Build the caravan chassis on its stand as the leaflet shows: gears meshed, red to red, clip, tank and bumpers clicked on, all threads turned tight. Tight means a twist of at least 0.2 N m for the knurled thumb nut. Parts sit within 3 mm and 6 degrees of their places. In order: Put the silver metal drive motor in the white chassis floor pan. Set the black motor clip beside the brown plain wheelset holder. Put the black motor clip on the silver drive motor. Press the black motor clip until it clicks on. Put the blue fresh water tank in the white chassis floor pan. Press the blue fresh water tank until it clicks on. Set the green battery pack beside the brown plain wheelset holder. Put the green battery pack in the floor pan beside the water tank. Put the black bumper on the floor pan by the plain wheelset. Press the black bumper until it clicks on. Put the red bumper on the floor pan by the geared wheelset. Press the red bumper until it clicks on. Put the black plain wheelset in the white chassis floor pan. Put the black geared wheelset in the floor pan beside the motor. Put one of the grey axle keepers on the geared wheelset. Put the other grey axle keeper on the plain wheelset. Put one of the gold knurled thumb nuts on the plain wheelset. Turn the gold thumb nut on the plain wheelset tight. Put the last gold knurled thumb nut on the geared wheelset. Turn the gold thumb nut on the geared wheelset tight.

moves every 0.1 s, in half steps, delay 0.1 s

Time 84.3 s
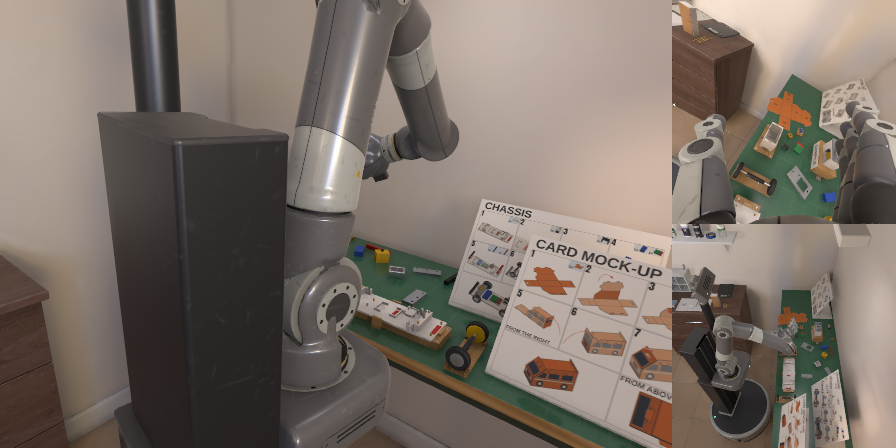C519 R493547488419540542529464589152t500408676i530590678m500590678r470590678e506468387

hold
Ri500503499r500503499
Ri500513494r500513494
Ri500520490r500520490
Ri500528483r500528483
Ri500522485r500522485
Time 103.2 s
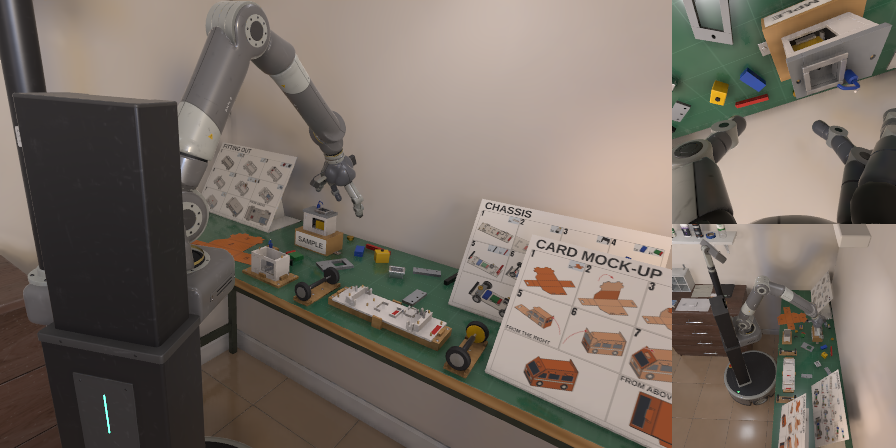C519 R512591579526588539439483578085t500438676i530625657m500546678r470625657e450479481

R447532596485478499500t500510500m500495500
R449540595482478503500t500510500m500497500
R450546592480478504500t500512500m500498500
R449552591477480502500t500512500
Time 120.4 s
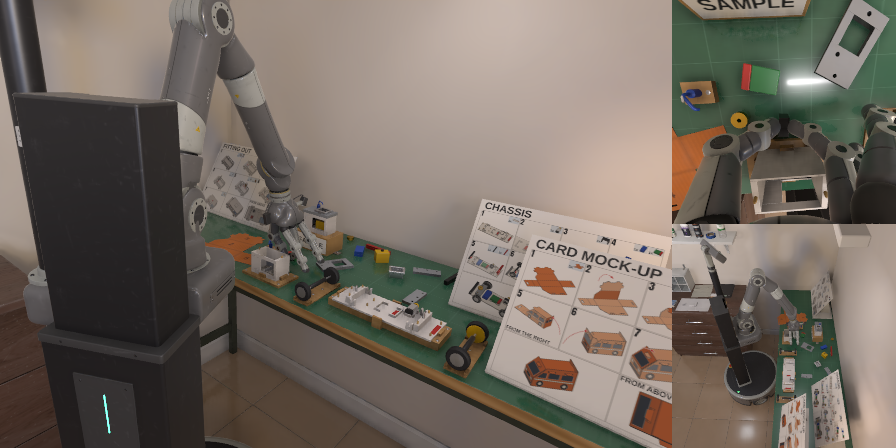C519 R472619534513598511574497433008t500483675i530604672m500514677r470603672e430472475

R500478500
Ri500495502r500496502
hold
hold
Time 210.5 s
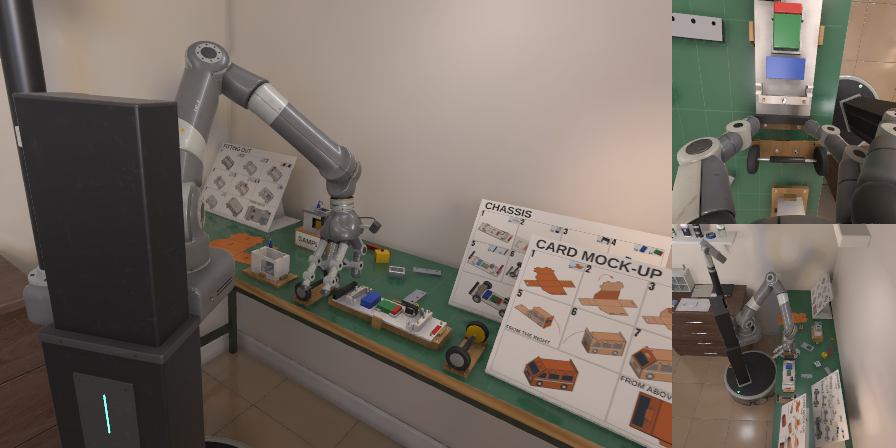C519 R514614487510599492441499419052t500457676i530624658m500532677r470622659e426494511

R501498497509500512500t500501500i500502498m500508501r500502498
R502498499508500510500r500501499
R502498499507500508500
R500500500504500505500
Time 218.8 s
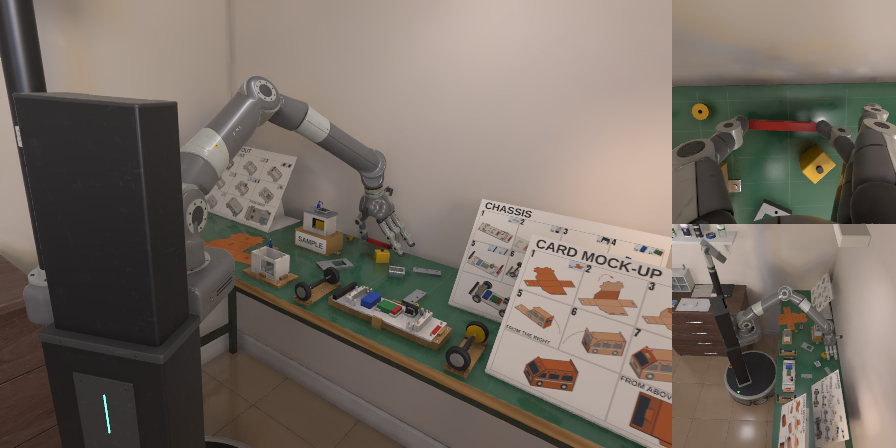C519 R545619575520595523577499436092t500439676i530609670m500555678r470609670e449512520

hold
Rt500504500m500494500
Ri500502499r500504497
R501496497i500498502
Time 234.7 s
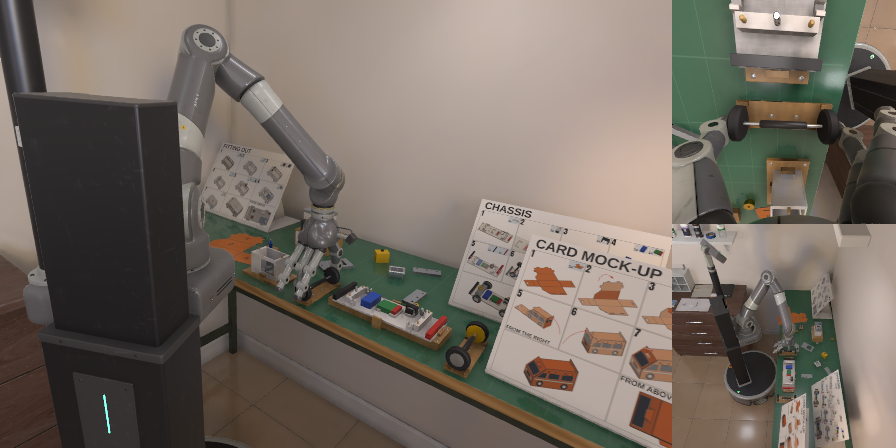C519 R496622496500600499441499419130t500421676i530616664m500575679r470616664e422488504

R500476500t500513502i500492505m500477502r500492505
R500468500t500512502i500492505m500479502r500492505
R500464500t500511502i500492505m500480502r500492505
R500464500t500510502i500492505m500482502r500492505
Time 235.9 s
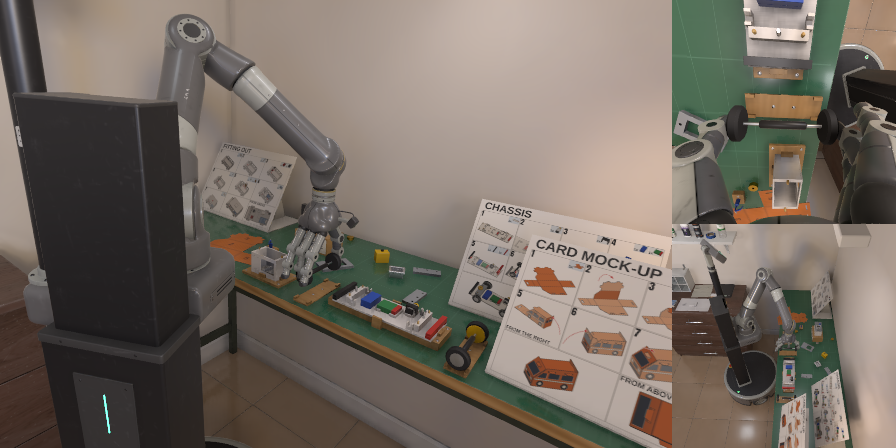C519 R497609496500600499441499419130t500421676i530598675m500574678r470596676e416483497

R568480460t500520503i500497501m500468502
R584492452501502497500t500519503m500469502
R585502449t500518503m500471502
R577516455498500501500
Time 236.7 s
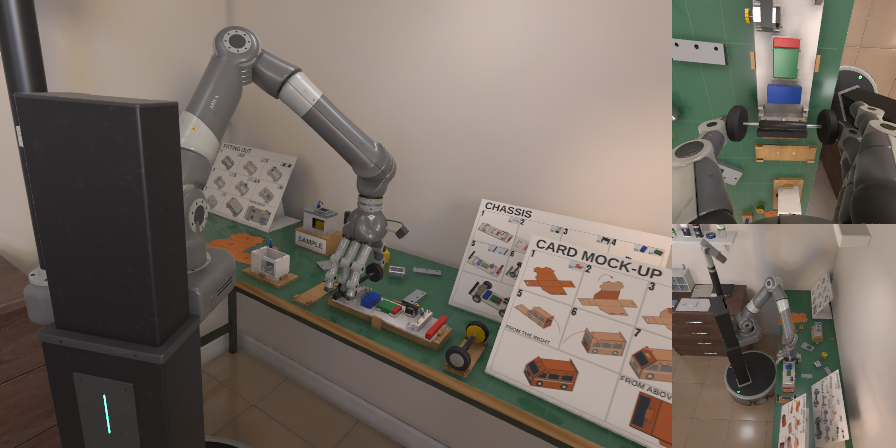C519 R524612480498600499441498419130t500421676i530595676m500574678r470595676e445489501

hold
R500500500
hold
hold
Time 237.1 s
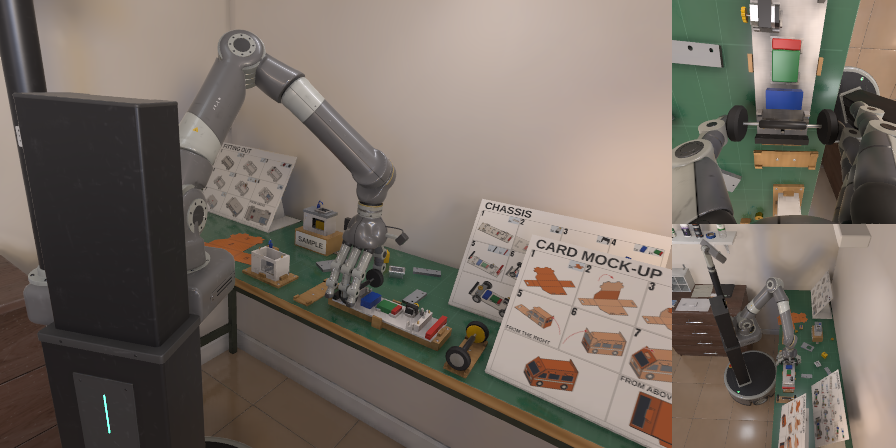C519 R524614480499600499441499419130t500421676i530595676m500574678r470595676e445489501

hold
hold
R498510501
R497520499
R499522498
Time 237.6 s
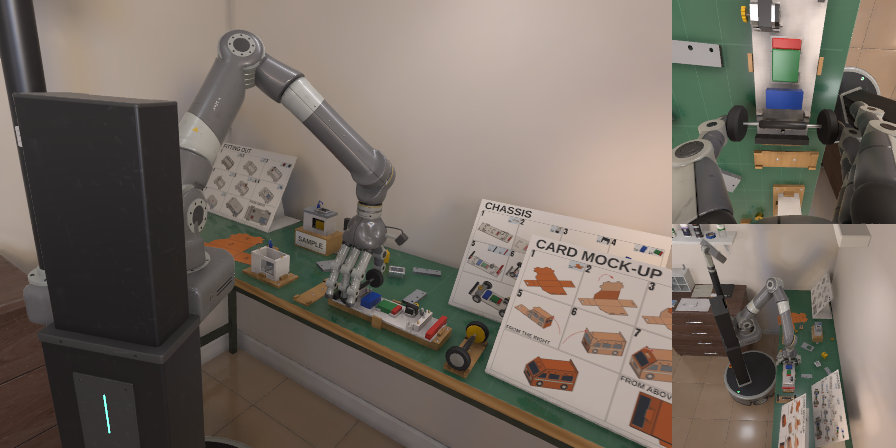C519 R524615480499600499441499419130t500421676i530595676m500574678r470595676e446490502

R502518499
R500514500
R500512500
R500510500
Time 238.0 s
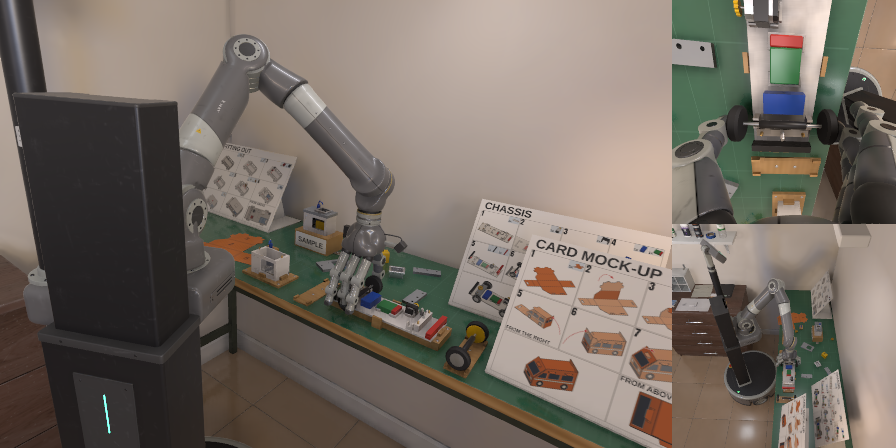C519 R524619480499600499441498419130t500421676i530595676m500574678r470595676e448492503

R500508500
hold
hold
R500502500
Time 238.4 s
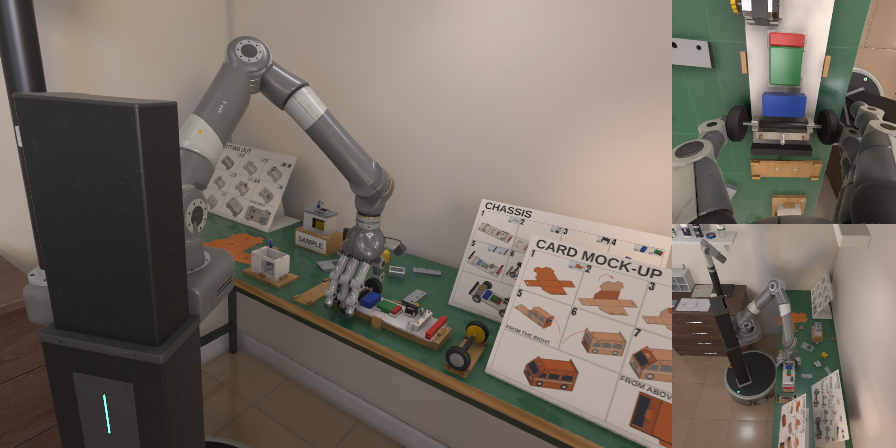C519 R524620480500600499441499419130t500421676i530595676m500574678r470595676e448492503

hold
Rt500513502m500478502
Rt500504501m500493501
Rt500499500m500501500
R500502500t500498500m500502500
Rt500497500m500503500
Rt500496501m500504501
Rt500494500i500514492m500507500r500515492
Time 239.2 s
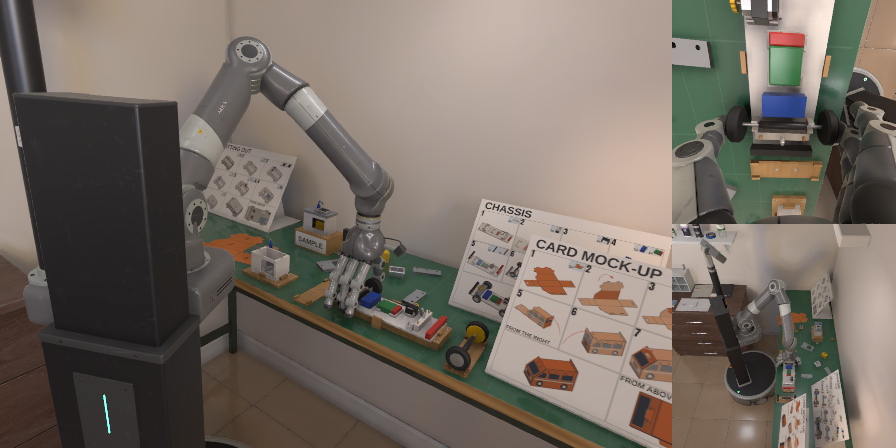C519 R524621480499600499441499419139t500416676i530595676m500578678r470595676e449492504

Rt500497500i500517491m500506500r500517491
Ri500517490r500520487
Ri500515490r500515489
R500498500i500513490r500512490
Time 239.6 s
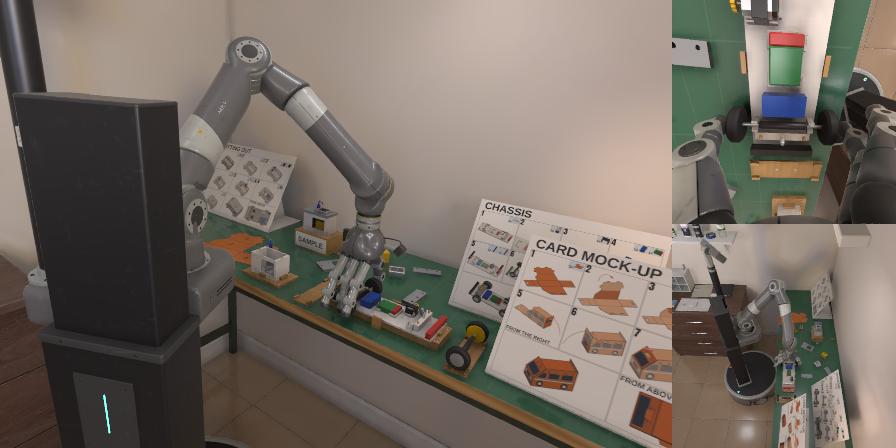C519 R524621480499600499441499419148t500413676i530614665m500585678r470616664e449492504

R500488500i500510492r500508494
R500476500r500505496
R500468500
R500466500
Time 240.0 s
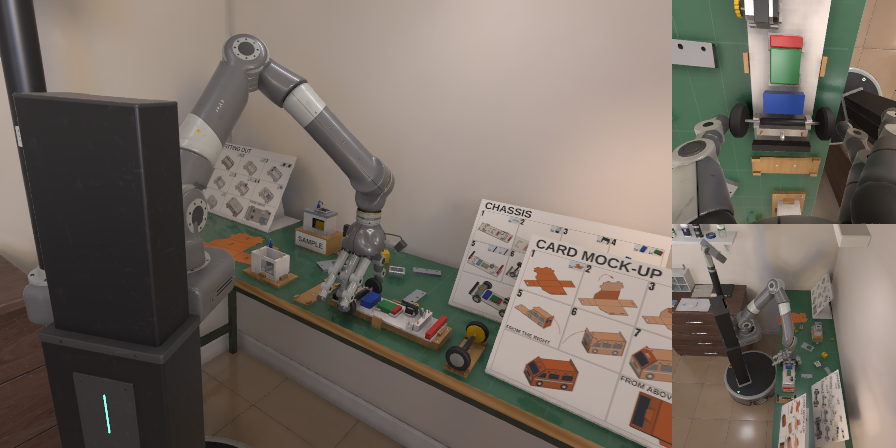C519 R524616480500600499441499419148t500413676i530624658m500585678r470623658e446490502

R500478500r500503498
hold
Rr500502498
hold
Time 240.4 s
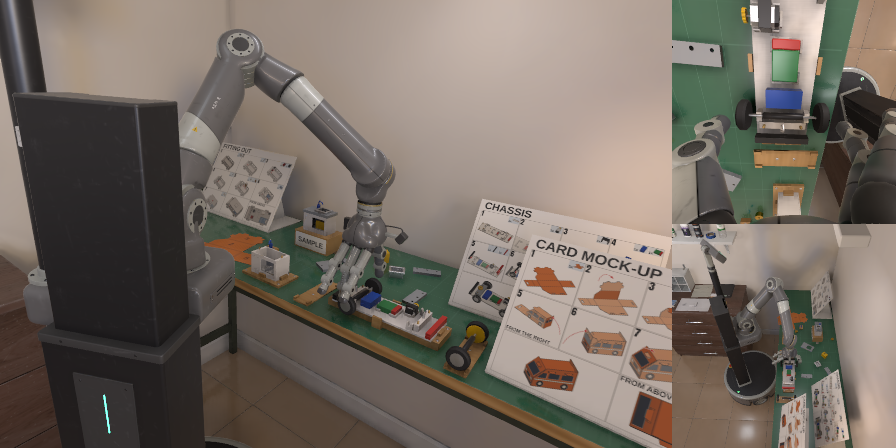C519 R524613480500600499441499419148t500414676i530624657m500585678r470625657e445489501

R499496498t500499500m500501500
R506478493502500495500
R516462485505500485500t500499500
R535466469511500468500e472470466
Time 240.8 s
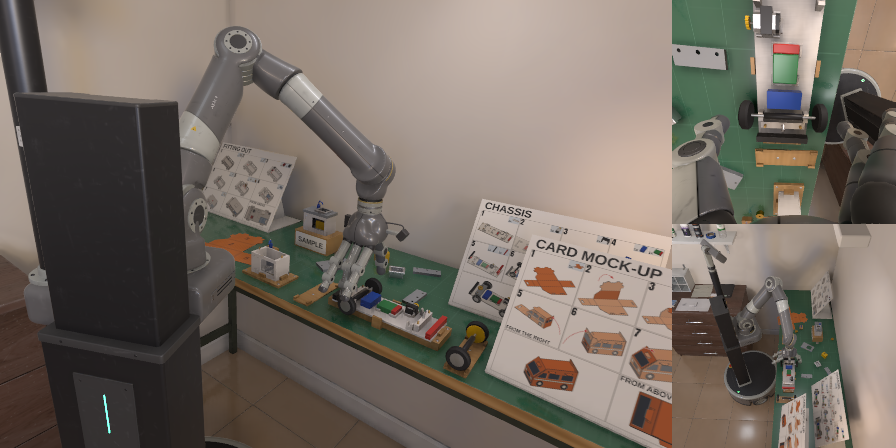C519 R526609478505600500441503419150t500413676i530624657m500586678r470625657e442486498

R556478452516500453500e480460443
R562488444513500452500e502454422
R556492446509500462500
R554496451505502470500
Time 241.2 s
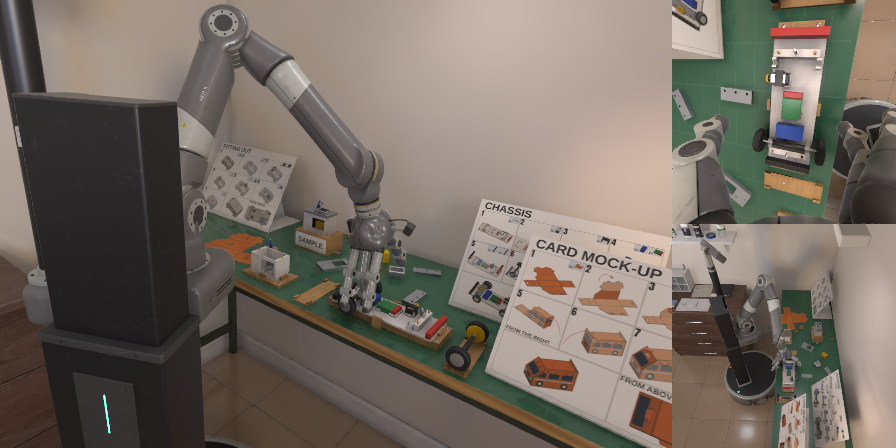C519 R539605467536593510447529421150t500412676i530624657m500586678r470624657e442477484

R559496449503502475500
R574496437496502484500
R589498431489504494500
R590500435483504505500e575548539
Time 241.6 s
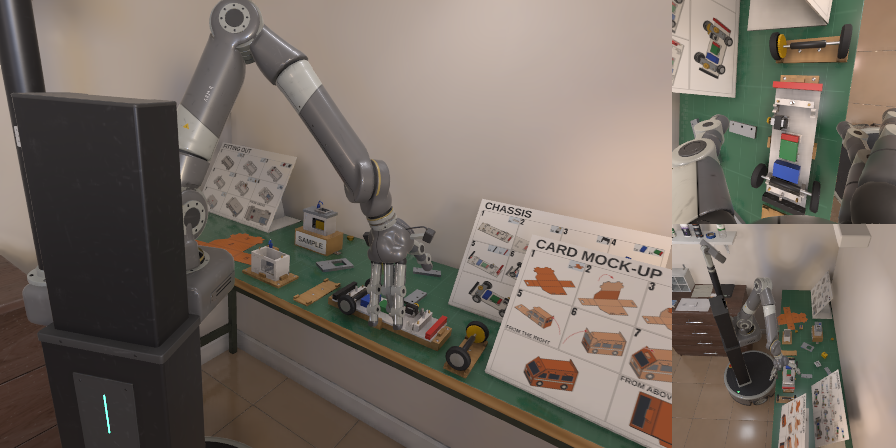C519 R555605454546588508449533421150t500412676i530624657m500586678r470624657e454480480

R585500437477506513500e573552534
R580502441471508520500e578560534
R578506446468506523500e582570535
R564516456471506520500e574566520
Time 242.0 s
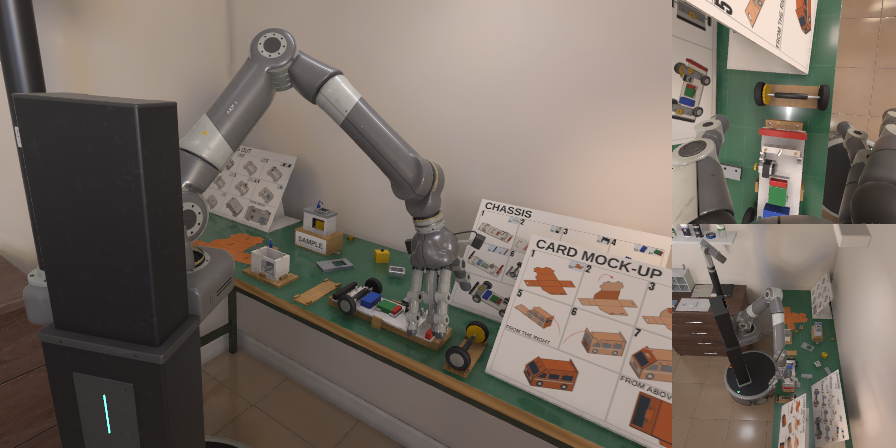C519 R573605441533594487443509419150t500412676i530624657m500586678r470624657e472493487

R537530473483504511500e552544506
R513530489493502503500e527524502
R503514497
hold
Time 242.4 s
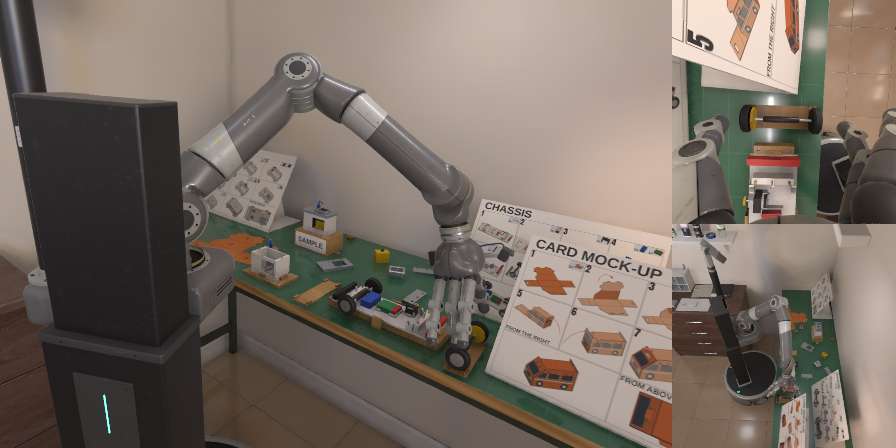C519 R578611436527594479441499420150t500412676i530624657m500586678r470624657e480500488

hold
R498500501
hold
hold
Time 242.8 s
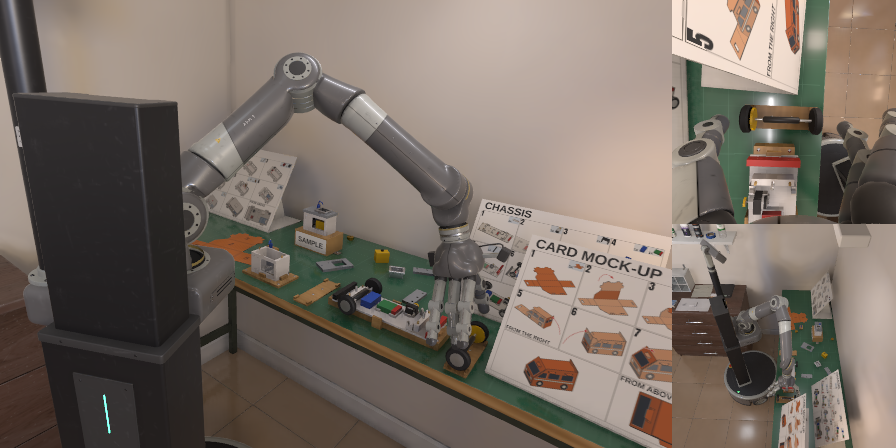C519 R578611436527594479441499420150t500412676i530624657m500586678r470624657e480500488

R502520499
R504542500
R504548500
R501538502500498500500
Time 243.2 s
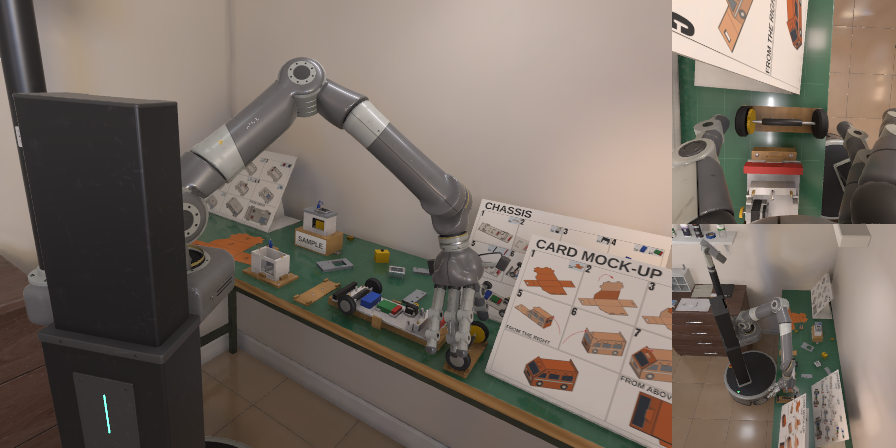C519 R579618437527594479441499420150t500412676i530624657m500586678r470624657e483503488

R500526500
R500518500
R500508500
hold
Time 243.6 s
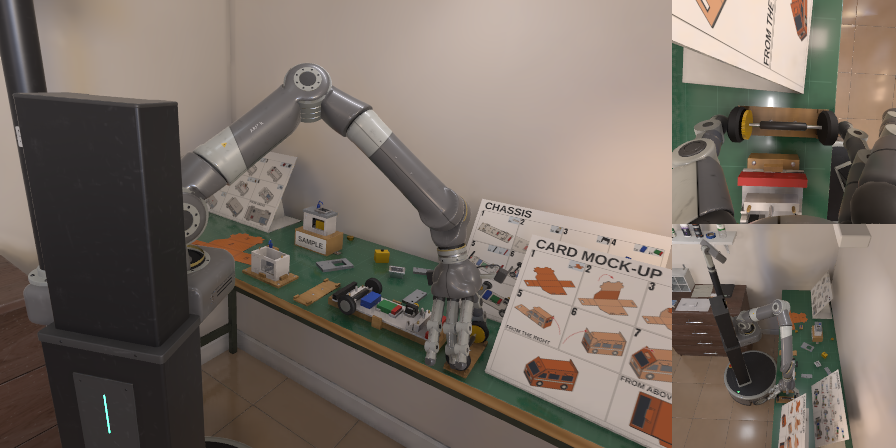C519 R579622437527594479441499419150t500412676i530624657m500586678r470624657e485505488

hold
R500500500
Rt500505500m500496500
Rm500490500
Rt500505500m500495500
Rt500503500m500496500
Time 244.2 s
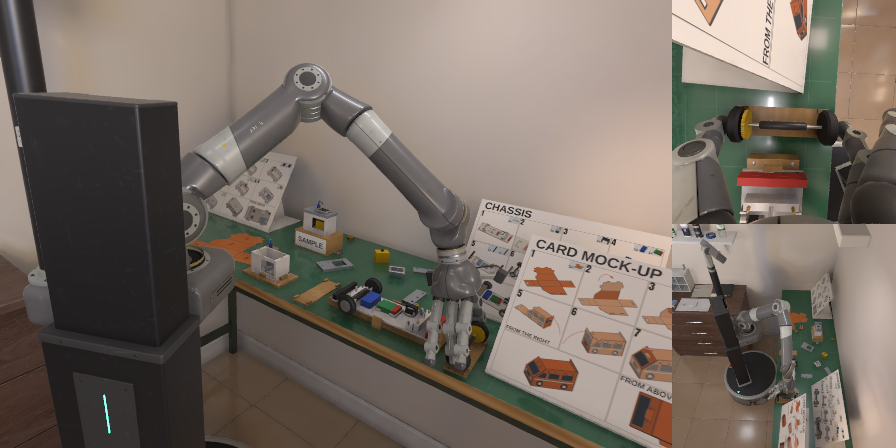C519 R579622437527594479441499419138t500417676i530624657m500579678r470624657e485505488

Rt500503500m500498500
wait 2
Rt500508502i500498502m500484502r500497502
Rt500519504i500493506m500467503r500493506
Rt500525504m500459501r500493506
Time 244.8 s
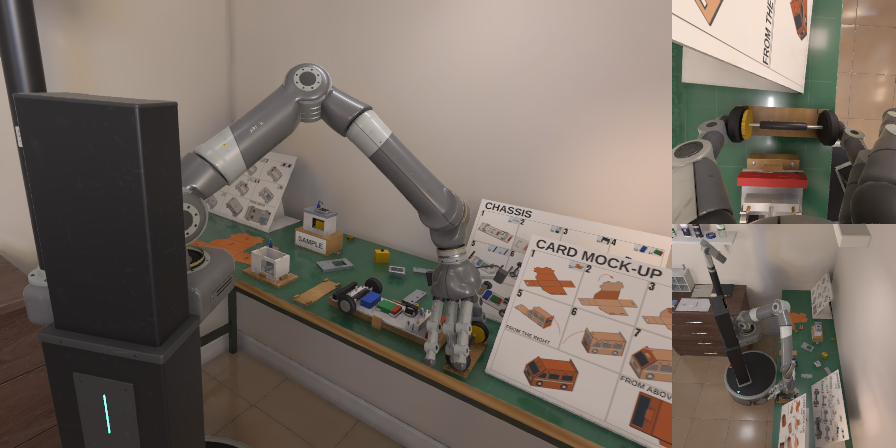C519 R579622437527594479441499419132t500420676i530623658m500575678r470622659e485505488

Rt500522504i500492506m500465502r500492506
Rt500521502i500492506m500467501r500492506
Rt500518503i500492506m500470502r500492506
R500494500t500516502i500492505m500473502r500492505
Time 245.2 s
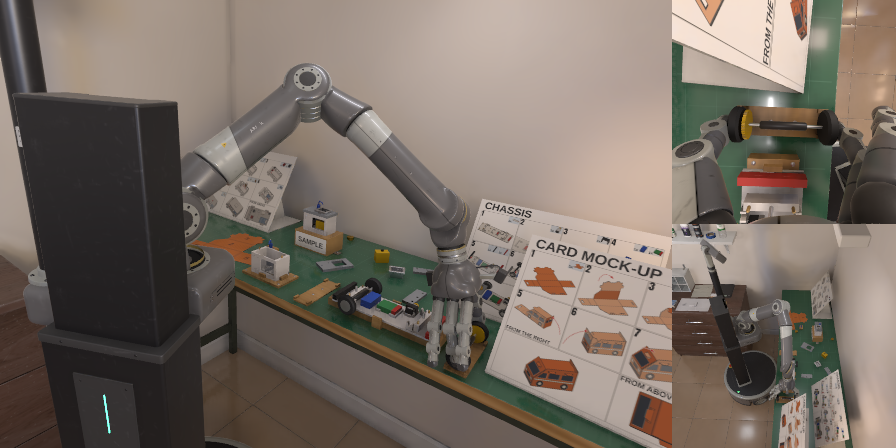C519 R579622437527594479441499419130t500422676i530613666m500575678r470613666e485505488

R500486500t500513502i500492505m500476502r500492505
R500474500t500511502i500492505m500479502r500492505
R500466500t500510502i500492504m500481502r500492505
R500462500t500509502i500494503m500483502
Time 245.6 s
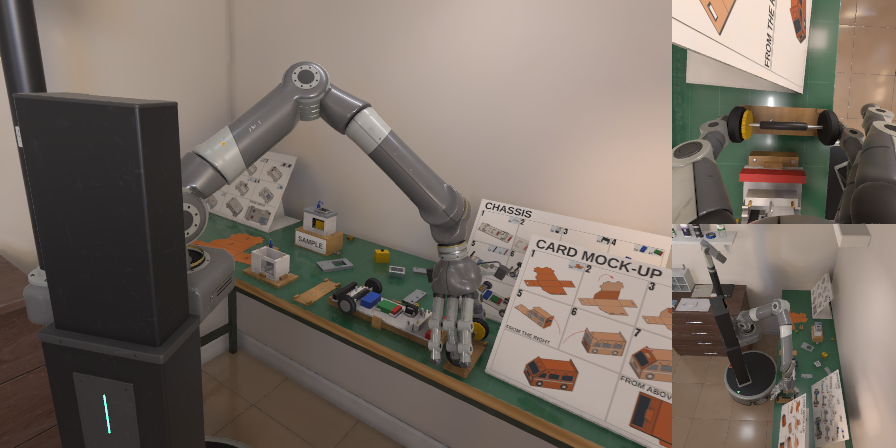C519 R579618437528594479441499419131t500421676i530604672m500575678r470604672e482502488

R500464500t500508502i500496502m500485502
R500478500t500507502i500496502m500486502r500499500
Rt500511502m500481502
R499500498t500516503m500473502
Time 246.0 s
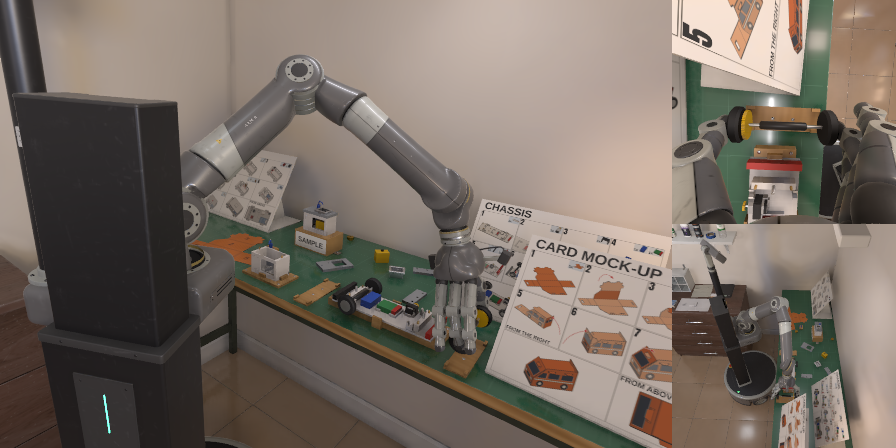C519 R579612437527594479441499419131t500420676i530598675m500575678r470599675e481501488

Rt500521503i500498500m500467502r500498501
Rm500466501r500497501
Ri500499500
R495486504m500467501r500497501
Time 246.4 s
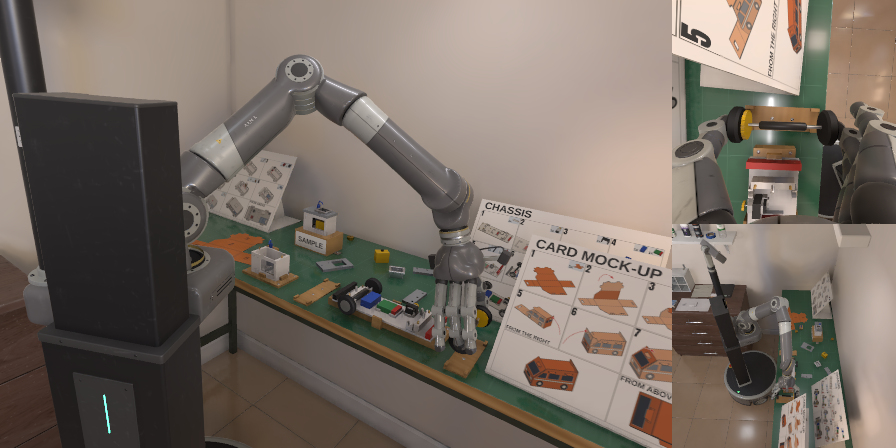C519 R578612436527594479441499419130t500421676i530595676m500574678r470597676e481501488

R489464511t500520503m500468502
R465458531502500499500t500519503m500469502
R429474560503500497500
R409496576m500470502
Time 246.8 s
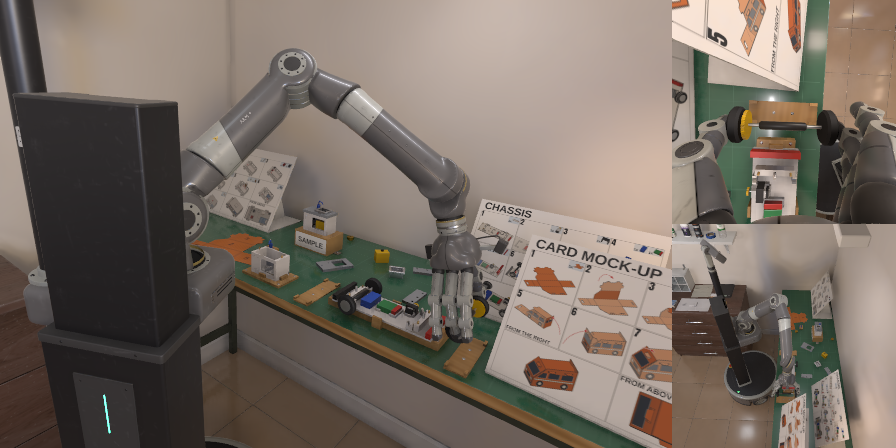C519 R573606441528594480441500419130t500421676i530595676m500574678r470595676e470494491

R407514581497502503500
R428532563494502507500
R461544532
R488538509
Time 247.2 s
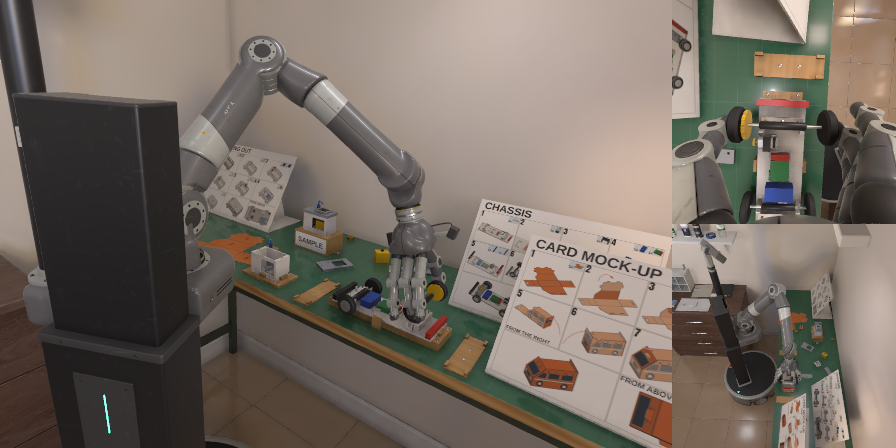C519 R555610457527594478441498419130t500421676i530595676m500574678r470595676e458493500

R498520501
hold
hold
hold
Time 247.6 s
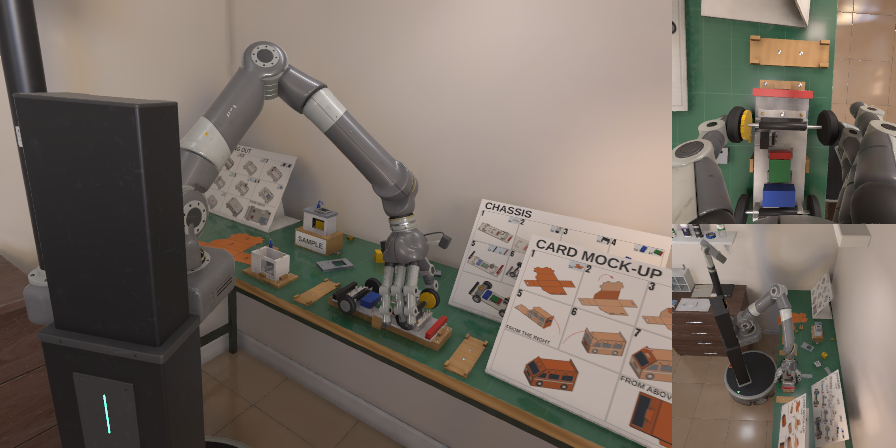C519 R554614457527594478441498420130t500421676i530595676m500574678r470595676e459494500

hold
hold
hold
R503510501
R503518501
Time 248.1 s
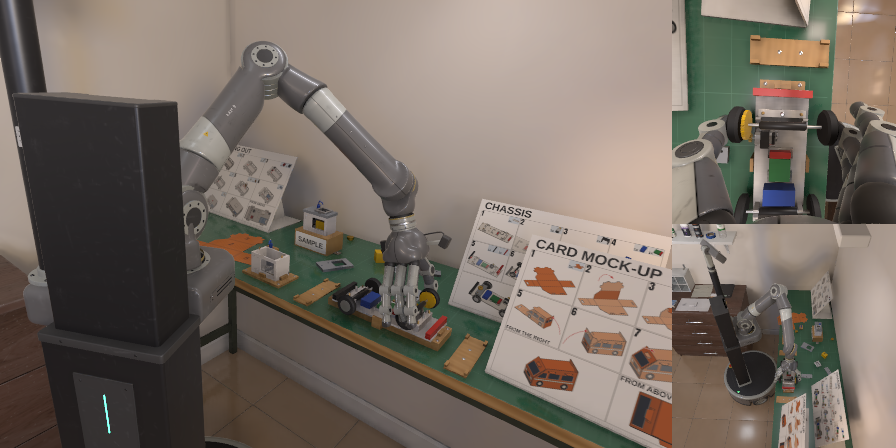C519 R555614457527594478441498420130t500421676i530595676m500574678r470595676e459495500

R503520501
R500518500
R500514500502500499500
R500510500
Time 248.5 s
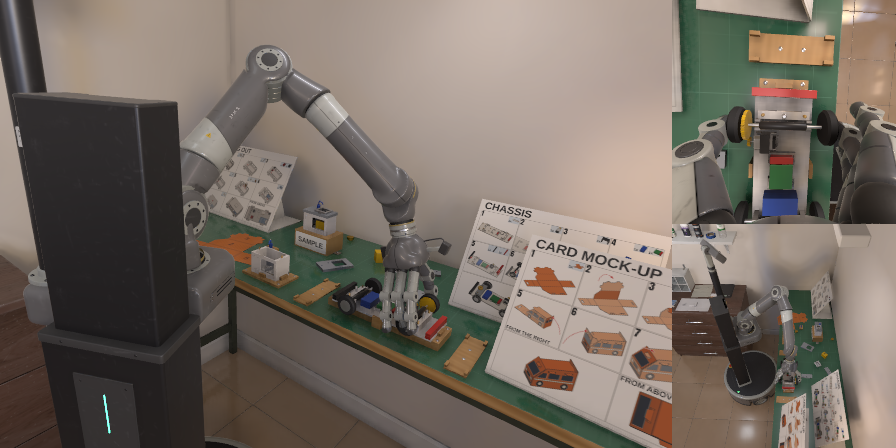C519 R555618457526594478440498420130t500421676i530595676m500574678r470595676e462496501

R500508500
R500508500
R500506500
hold
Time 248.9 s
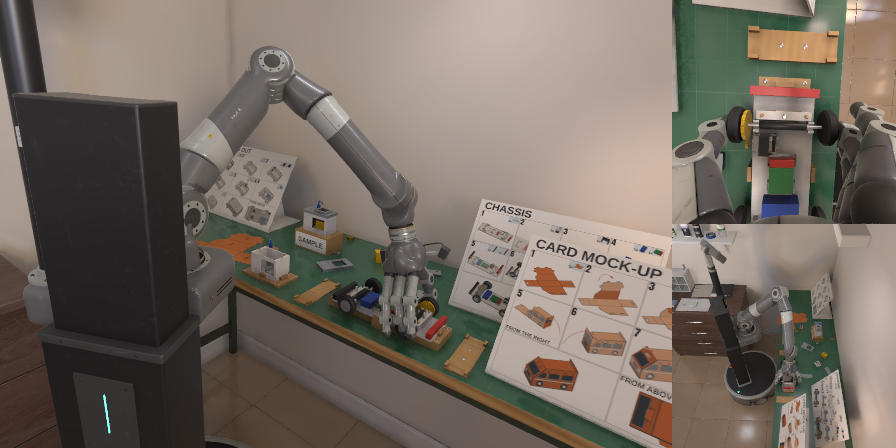C519 R555620457527594479441499420130t500421676i530595676m500574678r470595676e462497501

hold
hold
hold
Rt500514502m500478502
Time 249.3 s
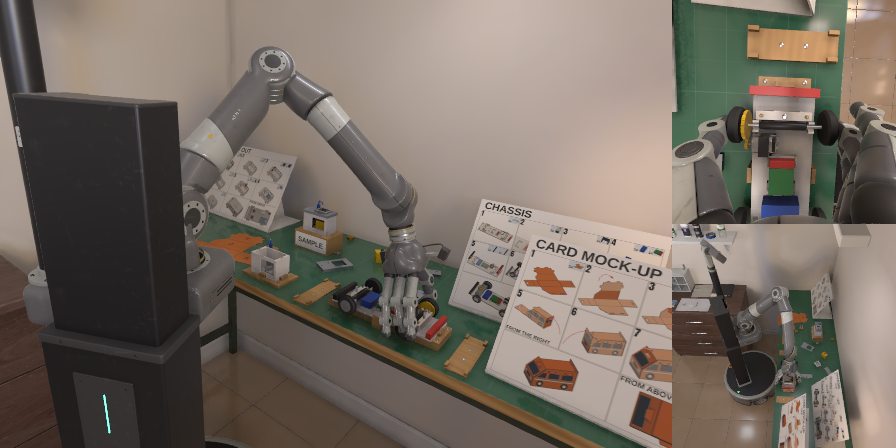C519 R555621457527594479441499420130t500421676i530595676m500574678r470595676e463497501

Rt500505501m500493501
Rt500499500m500501500
Rt500498500m500502500
Rt500497500m500503500
Rt500496501m500503501
Rt500494500i500514493m500507500r500514492
Rt500497500i500517491r500517491
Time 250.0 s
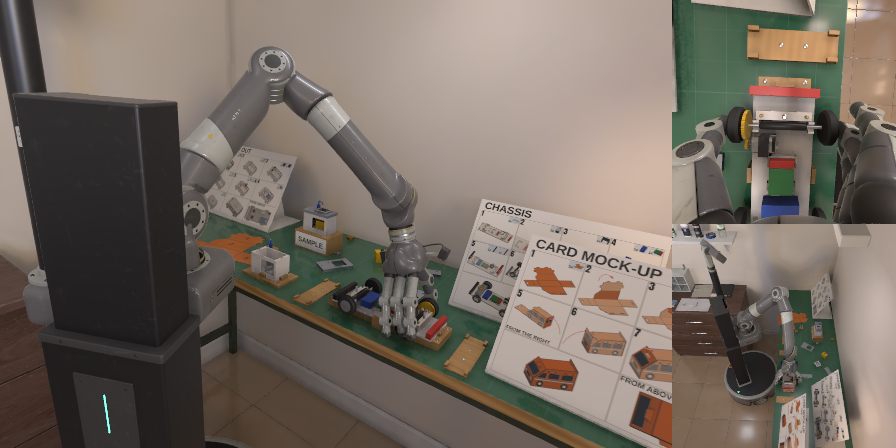C519 R555620457527594479441499420140t500416676i530595676m500580678r470595676e462497501

Ri500517490r500517490
Ri500516489r500515490
Ri500513490r500513490
R499492498t500499500i500510492r500510492
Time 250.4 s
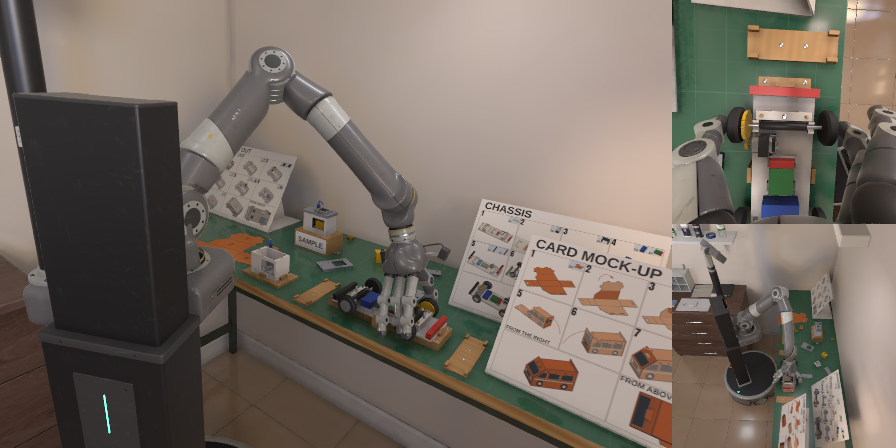C519 R555620457527594479441499420147t500414676i530617663m500584678r470616664e462497501

R499480498r500506495
R498466501
R501456502
R501460502e480484493
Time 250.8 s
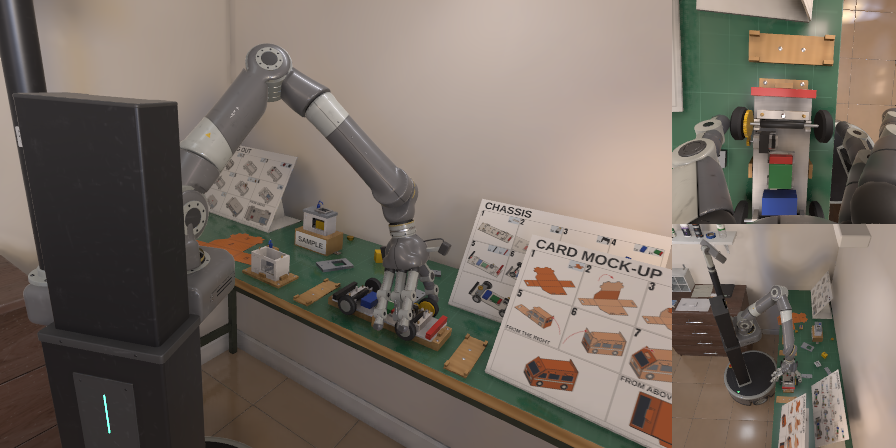C519 R555615457527594479441499419148t500413676i530624657m500584678r470625657e459494500

R500468500e486486492
R501482497e493494498
Re498500501
hold
